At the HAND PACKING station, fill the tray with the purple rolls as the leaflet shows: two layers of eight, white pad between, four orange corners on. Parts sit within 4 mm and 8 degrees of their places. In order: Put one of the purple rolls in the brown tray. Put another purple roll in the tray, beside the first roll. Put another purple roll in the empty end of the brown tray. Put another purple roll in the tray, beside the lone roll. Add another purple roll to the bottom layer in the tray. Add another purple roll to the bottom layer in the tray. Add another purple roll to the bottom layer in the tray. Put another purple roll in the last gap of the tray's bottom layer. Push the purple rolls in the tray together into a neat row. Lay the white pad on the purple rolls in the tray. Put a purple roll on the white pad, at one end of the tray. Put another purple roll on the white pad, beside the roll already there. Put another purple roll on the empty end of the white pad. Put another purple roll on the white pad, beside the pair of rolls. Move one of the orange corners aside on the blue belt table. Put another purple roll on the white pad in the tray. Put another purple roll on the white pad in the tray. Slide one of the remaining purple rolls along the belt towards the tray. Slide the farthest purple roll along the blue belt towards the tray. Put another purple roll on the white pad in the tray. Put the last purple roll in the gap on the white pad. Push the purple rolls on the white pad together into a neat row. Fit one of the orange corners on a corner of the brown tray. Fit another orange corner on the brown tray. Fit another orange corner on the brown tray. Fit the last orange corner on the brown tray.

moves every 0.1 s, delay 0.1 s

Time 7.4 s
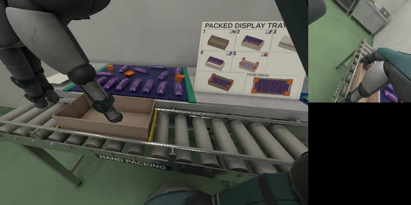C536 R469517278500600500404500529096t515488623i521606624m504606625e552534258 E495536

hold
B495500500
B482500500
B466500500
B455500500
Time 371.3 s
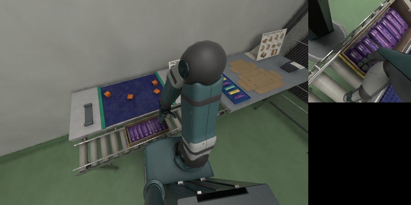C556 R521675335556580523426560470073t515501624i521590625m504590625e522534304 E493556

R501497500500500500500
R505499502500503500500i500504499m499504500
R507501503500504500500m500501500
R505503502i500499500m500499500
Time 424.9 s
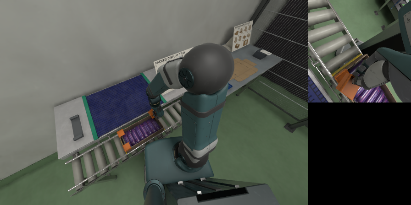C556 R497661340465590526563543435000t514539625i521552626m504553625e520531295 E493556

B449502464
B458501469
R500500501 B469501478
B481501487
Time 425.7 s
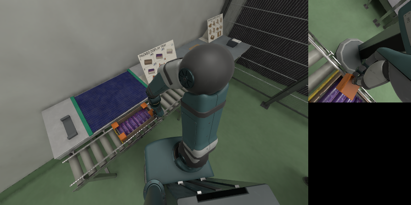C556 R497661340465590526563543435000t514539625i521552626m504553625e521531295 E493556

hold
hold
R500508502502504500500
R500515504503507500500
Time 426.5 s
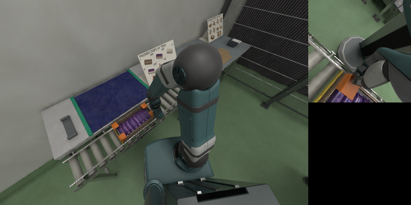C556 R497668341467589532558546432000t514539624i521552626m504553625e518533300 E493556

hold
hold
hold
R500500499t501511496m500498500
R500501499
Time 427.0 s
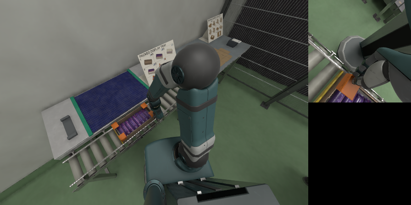C556 R497668341467589532557546432000t514539624i521552626m504553625e518534300 E493556

R500503500
R499503501
R498502501500499500500
R497502501
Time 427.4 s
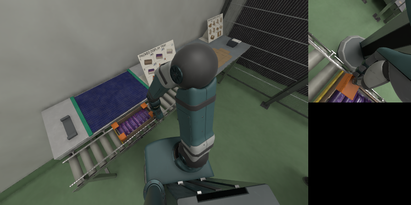C556 R497669341467589532557546432000t513539624i521552626m504553626e517534301 E493556

hold
R499502501
R500503501
R500504501
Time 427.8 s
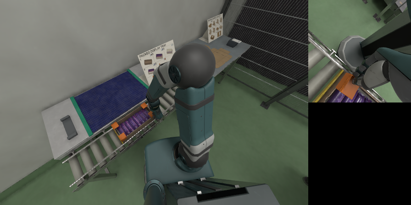C556 R496670342467589532558546432000t513539624i521552626m504553626e516534302 E493556

R501504501
R501505501
R502506501500501500500
R501506502
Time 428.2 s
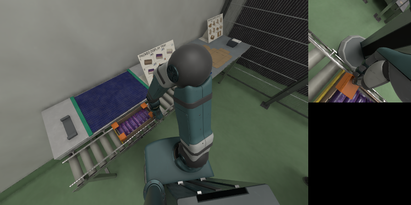C556 R497672342467589532558546432000t513539624i521552626m504553626e516535303 E493556

R501505502
R500505501
R500506501
R500506501
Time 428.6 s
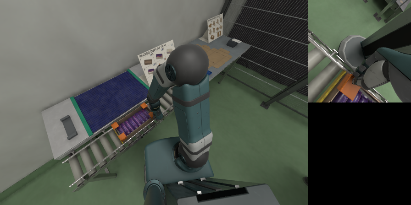C556 R497674343467589532557546432000t514538624i521552626m504552625e515537306 E493556

R500507501
R500500500
R499499500t503513496m500498499
hold
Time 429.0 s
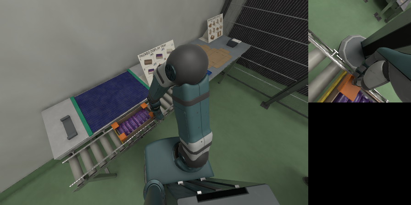C556 R497675343467589533557546432000t513537625i521551625m504552625e515537306 E493556

hold
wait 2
Rt501510497
R499501499t501504499i500497499m500499499
Rt500499500i500501500m500501500
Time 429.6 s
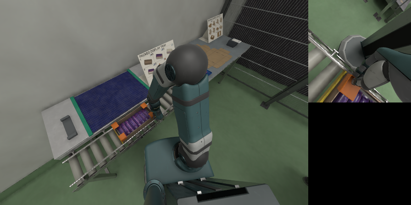C556 R497675343467589532557546432000t514537625i521551625m504552625e515537306 E493556

Rt500497500i500503500m500503500
Rt500496500i500505500m500505501
Rt500487499i500516500m500514500
Rt501478499i500518500m500518500
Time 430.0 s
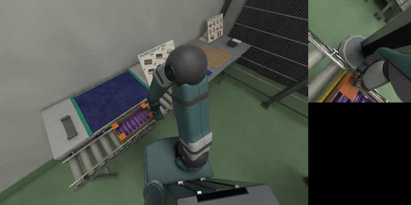C556 R497675342467589532557546432007t514533625i521555625m504556625e515537306 E493556

Rt501484499i500517500m500516500
Rt501494500
Rt500502500m500504500
hold
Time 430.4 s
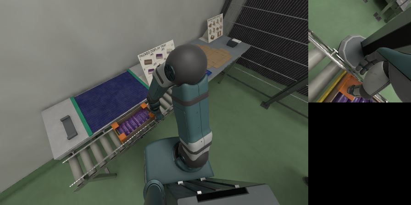C556 R497675342467589532557546432042t515517624i521573625m504573625e515537306 E493556

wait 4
R500499500
R500498500
R500488500
R499476499500499500500
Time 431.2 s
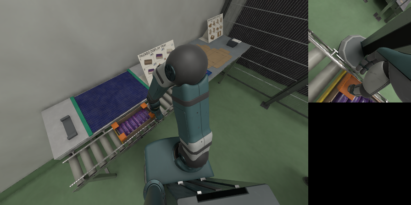C556 R497674342467589532557546432040t515519624i521574625m504574625e515537306 E493556

R490468492501487502500
R479466484502473505500
R470470478503461506500
R465476474503454507500
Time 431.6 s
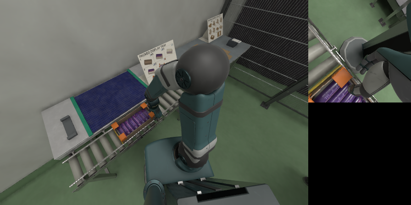C556 R492662339458587526568549445040t515519624i521574625m504574625e520531293 E493556

R464479474503453507500
R465480476504454506500
R471484481503463505500
R479489486502473503500
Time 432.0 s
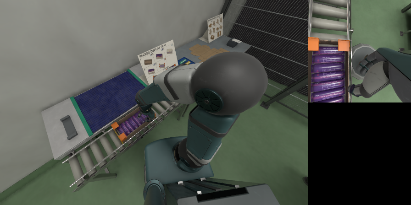C556 R475652326442581495581558502040t515519624i521574625m504574625e524527281 E493556

R489494493501485502500
R497498498
R500500500
R500500500500500500500
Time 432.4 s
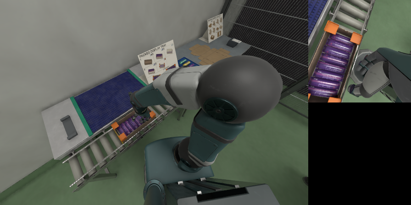C556 R469648321443580482576560524040t515519624i521574625m504574625e525527278 E493556

hold
hold
hold
hold
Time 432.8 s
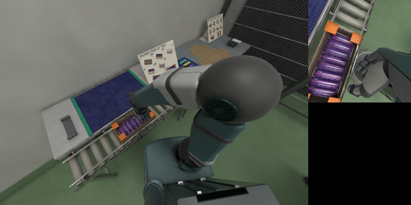C556 R469648321443580482576560524040t515519624i521574625m504574625e525527278 E493556

hold
hold
hold
hold
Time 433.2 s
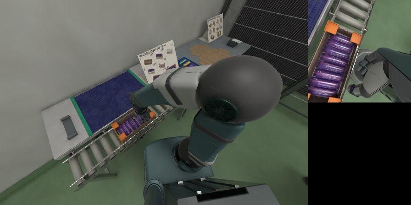C556 R469648321443580482576560524040t515519624i521574625m504574625e525527278 E493556

done
